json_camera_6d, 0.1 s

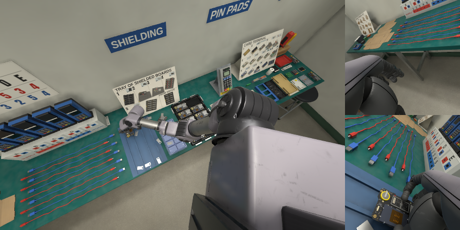R -312 108 895, -2 42 91, -96 25 -14, 26, tips 15 18 109, 23 75 110, 5 44 64, -12 42 57, -28 39 52. L -222 631 490, 0 41 91, 97 22 -10, 96, tips 15 12 123, 26 -105 124, 5 -106 125, -16 -106 122, -40 -102 103. Base. Head -76 66. Camera 900, 0 -41 -91
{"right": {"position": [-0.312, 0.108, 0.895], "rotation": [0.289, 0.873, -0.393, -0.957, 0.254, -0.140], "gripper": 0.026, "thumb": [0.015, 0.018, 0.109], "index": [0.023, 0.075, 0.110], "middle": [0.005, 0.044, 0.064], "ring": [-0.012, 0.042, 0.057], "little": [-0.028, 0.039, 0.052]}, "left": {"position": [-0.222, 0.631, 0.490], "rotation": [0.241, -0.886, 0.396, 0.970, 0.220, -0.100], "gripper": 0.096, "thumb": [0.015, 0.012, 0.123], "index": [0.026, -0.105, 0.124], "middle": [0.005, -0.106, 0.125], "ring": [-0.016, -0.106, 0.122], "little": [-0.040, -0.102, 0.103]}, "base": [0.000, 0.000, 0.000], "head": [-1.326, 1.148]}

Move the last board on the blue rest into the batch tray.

{"right": {"position": [-0.268, 0.086, 0.902], "rotation": [0.153, 0.901, -0.406, -0.988, 0.130, -0.084], "gripper": 0.011, "thumb": [0.016, 0.023, 0.108], "index": [0.023, 0.070, 0.108], "middle": [0.005, 0.044, 0.064], "ring": [-0.011, 0.041, 0.058], "little": [-0.027, 0.039, 0.053]}, "left": {"position": [-0.222, 0.631, 0.491], "rotation": [0.241, -0.886, 0.397, 0.970, 0.220, -0.099], "gripper": 0.096, "thumb": [0.015, 0.012, 0.123], "index": [0.026, -0.105, 0.124], "middle": [0.005, -0.106, 0.125], "ring": [-0.016, -0.106, 0.122], "little": [-0.040, -0.102, 0.103]}, "base": [0.000, 0.000, 0.000], "head": [-1.325, 1.148]}
